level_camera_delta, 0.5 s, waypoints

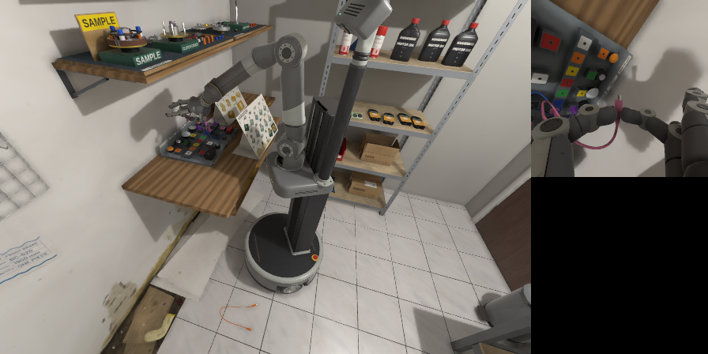R -401 554 1086, -67 68 29, -74 -59 -33, 4, tips 0 -16 159, 30 104 173, 0 11 161, -30 95 176. Base. Camera 1689, 3 67 75, 100 -5 0

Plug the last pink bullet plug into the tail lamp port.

R510499522511495503496t500512492i500500499m500481488r500494503 B500500500
